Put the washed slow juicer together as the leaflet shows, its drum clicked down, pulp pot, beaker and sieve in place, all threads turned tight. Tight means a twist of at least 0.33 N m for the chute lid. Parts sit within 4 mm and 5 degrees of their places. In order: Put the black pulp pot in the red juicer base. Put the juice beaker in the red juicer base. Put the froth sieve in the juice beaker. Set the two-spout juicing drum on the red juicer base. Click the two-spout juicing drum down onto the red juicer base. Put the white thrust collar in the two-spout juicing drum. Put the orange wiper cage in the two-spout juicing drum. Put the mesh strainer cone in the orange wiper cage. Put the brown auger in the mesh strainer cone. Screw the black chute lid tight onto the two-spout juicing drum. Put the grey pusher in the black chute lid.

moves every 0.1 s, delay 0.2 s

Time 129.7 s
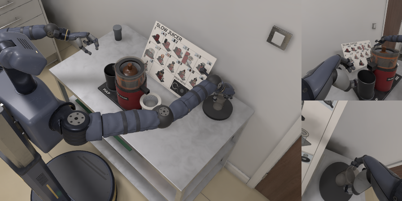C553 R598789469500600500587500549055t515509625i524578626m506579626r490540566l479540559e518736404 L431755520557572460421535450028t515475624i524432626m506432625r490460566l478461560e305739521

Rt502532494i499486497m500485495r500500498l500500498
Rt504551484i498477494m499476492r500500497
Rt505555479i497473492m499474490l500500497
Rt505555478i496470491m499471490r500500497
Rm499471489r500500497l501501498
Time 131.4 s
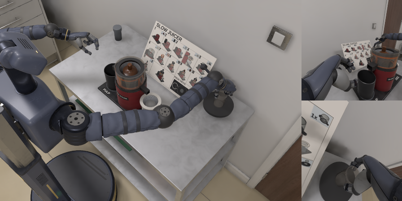C553 R598783469500600500587500550049t516512624i524577625m505577625r490542556l478542551e518733402 L431755520557572460421535450028t515475624i524432626m506432625r490460566l478461560e305739521

R494448489500483501500t505555478i497469491m500471489e501481489
R494447489500482501500e500479495
R494448489500482500500e499477499 Le500501500
R493448490500482500500t505555477
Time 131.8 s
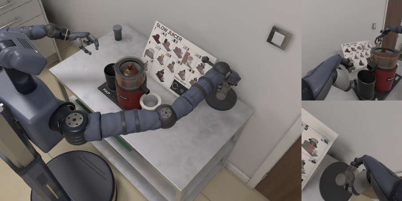C553 R596759465500600500573500568049t516512624i525576625m506576625r490543556l478542551e520724396 L431755520557572460421535450028t515475624i524432626m506432625r490460566l478461560e305739521

R491450490500482500500
R487451493500482500500
R483457494500482500500
R480461496500482500500
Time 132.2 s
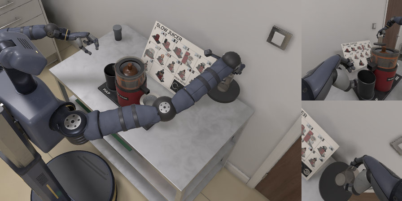C553 R593737461500600500552500585049t516512624i525576626m506576625r490543556l478542551e519713398 L431755520557572460421535450028t515475624i524432626m506432625r490460566l478461560e305739521

R476466498499482500500
R472470500499482500500
R468475503500482501500
R464479504500482501500
